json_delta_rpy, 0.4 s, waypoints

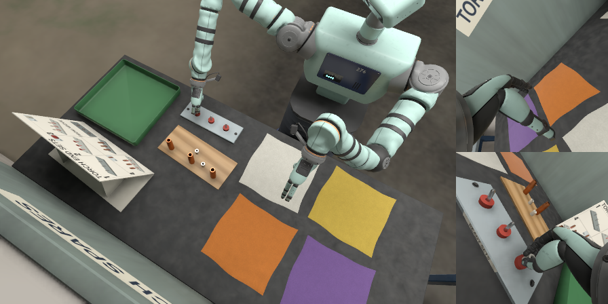R 344 -492 48, 3 -4 -100, 97 25 2, 5, tips 12 29 104, 18 43 105, 3 50 105. L 551 -19 267, 0 0 -100, -100 0 0, 81, tips 13 10 103, 18 -89 104, 3 -89 105. Base. Camera 874 -79 1028, -38 -19 -91, -47 88 2

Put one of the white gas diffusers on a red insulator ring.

{"right": {"position": {"x": -0.3, "y": -0.3, "z": -2.4}, "grip": 0.00, "thumb": {"thumb_x": -0.7, "thumb_y": 12.2, "thumb_z": -4.0}, "index": {"index_x": -0.6, "index_y": -3.0, "index_z": -1.2}, "middle": {"middle_x": 0.9, "middle_y": -8.1, "middle_z": -3.8}}, "left": {"position": {"x": 0.3, "y": 0.0, "z": -0.2}}}
